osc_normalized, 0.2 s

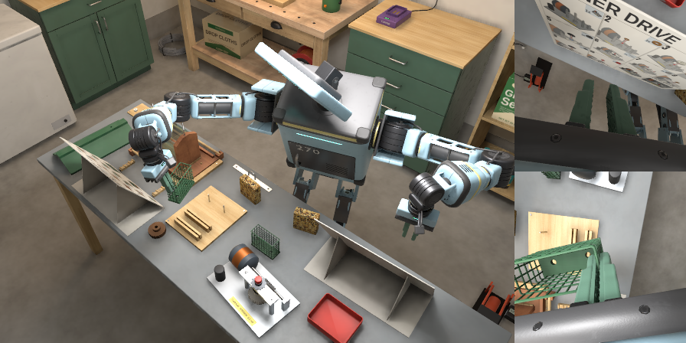R 531 -402 351, 1 26 -97, 100 0 1, 2. L 404 370 316, 0 0 -100, -10 -99 0, 17. Base. Camera 1323 278 1440, -64 -29 -72, -39 92 -3

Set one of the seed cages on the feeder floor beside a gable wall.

[0.000, 0.000, 0.000, 0.000, 0.000, 0.000, 1.00, 0.000, 0.000, 0.000, 0.000, 0.000, 0.000, 0.68, -0.124, -0.180, -0.044]
